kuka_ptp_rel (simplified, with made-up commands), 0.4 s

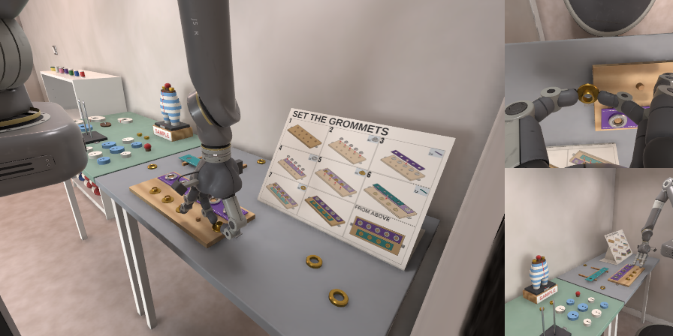R joints 46 40 26 138 -76 19 -51, 380 -114 53, 1 2 -100, -2 100 2, 28, tips 0 -28 158, 30 111 168, 0 23 160, -30 117 164. Torso joints 863. Camera 108 -553 435, 59 70 -41, 77 -64 1

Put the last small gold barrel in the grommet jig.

PTP_REL {A1 -13.08, A2 -0.19, A3 -0.89, A4 2.57, A5 -7.06, A6 -2.11, A7 17.07}
GRIP(12.6)
SET_torso({t1 -1.6})
